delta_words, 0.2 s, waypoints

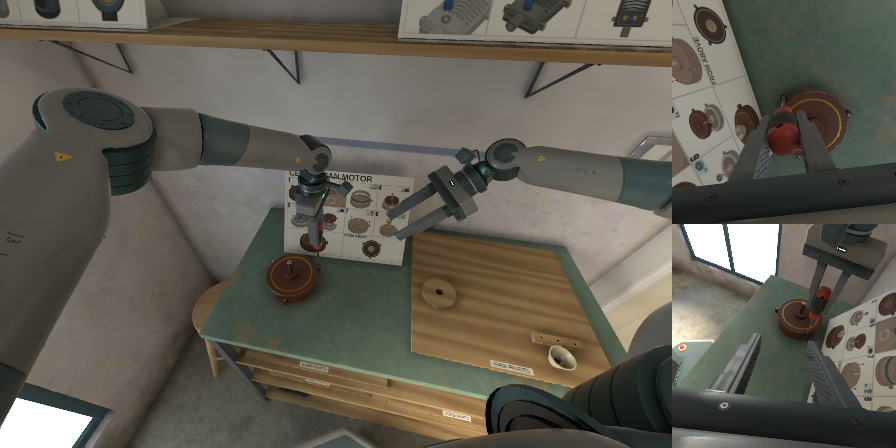R 147 438 440, -78 62 -10, -13 0 99, 60. L -56 542 497, -1 100 0, -26 0 -97, 33. Base. Camera 1588, 0 70 71, 100 0 0

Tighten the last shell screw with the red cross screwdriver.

R right 0 L right 1 down 7 near 1 ccw 5 close 10 B500500500
